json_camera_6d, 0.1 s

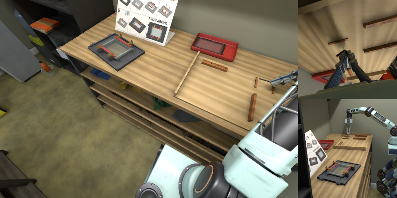R 604 -80 570, -37 30 88, -49 74 -46, 4. Base. Head 30 58. Camera 1392, 0 -53 -85
{"arm": {"position": [0.604, -0.080, 0.570], "rotation": [0.787, 0.604, 0.129, -0.493, 0.740, -0.456], "gripper": 0.004}, "base": [0.000, 0.000, 0.000], "head": [0.530, 1.014]}

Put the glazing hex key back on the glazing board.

{"arm": {"position": [0.606, -0.079, 0.571], "rotation": [0.784, 0.609, 0.120, -0.500, 0.733, -0.461], "gripper": 0.000}, "base": [0.000, 0.000, 0.000], "head": [0.530, 1.014]}
